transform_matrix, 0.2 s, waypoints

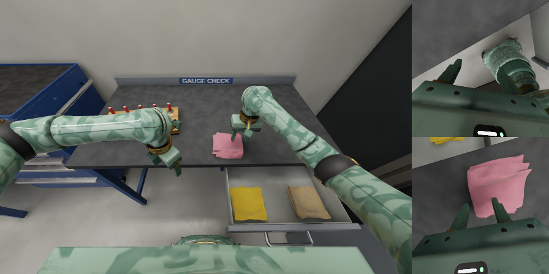R 515 -148 867, 0 6 -100, 0 100 6, 50. L 373 128 897, -1 0 -100, -65 -76 1, 80. Base. Head 0 52. Camera 150 0 1343, 62 0 -79, 0 -100 0
right matrix: -1.000 -0.004 0.000 0.515 -0.004 0.998 0.058 -0.148 0.000 0.058 -0.998 0.867; gripper: 0.050
left matrix: 0.761 -0.649 -0.006 0.373 -0.649 -0.761 -0.001 0.128 -0.004 0.005 -1.000 0.897; gripper: 0.080
base: 0.000 0.000 0.000
head: -0.001 0.906

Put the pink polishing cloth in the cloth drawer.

right matrix: -1.000 -0.004 0.000 0.514 -0.004 0.998 0.058 -0.148 0.000 0.058 -0.998 0.860
left matrix: 0.761 -0.649 -0.007 0.373 -0.649 -0.761 -0.002 0.129 -0.004 0.005 -1.000 0.897
